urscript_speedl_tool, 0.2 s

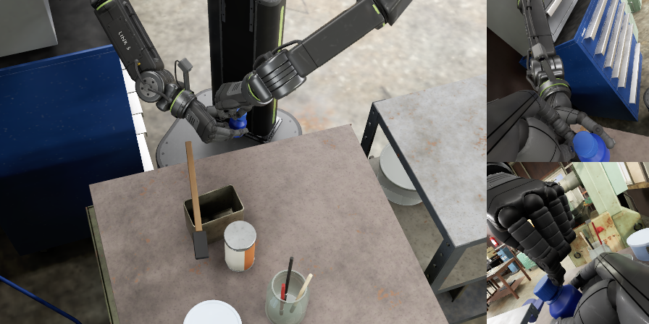R 7 1043 798, 95 29 10, 11 -2 -99, 13, tips 11 20 105, 14 52 105, 5 39 51, -8 36 47, -19 35 42. L -8 1005 795, 1 100 -1, 92 -1 -39, 0, tips 10 -39 99, 14 -43 102, 6 -36 54, -8 -34 49, -18 -33 45. Camera 1349, 1 83 56, 100 -1 0

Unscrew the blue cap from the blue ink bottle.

speedl(in_tool([0.000, 0.000, 0.000, 0.00, 0.00, 0.00]), a=5) # right
rq_move(254) # right
set_thumb([0.013, 0.002, -0.004]) # right
set_index([0.000, 0.008, 0.001]) # right
set_middle([0.000, 0.000, 0.000]) # right
set_ring([0.000, 0.000, 0.000]) # right
set_little([0.000, 0.000, 0.000]) # right
speedl(in_tool([-0.003, -0.001, 0.001, 0.01, 0.00, -1.30]), a=5) # left
rq_move(255) # left
set_thumb([-0.016, 0.004, 0.009]) # left
set_index([-0.002, 0.007, -0.002]) # left
set_middle([0.000, -0.005, -0.005]) # left
set_ring([0.000, 0.000, 0.000]) # left
set_little([0.000, 0.000, 0.000]) # left
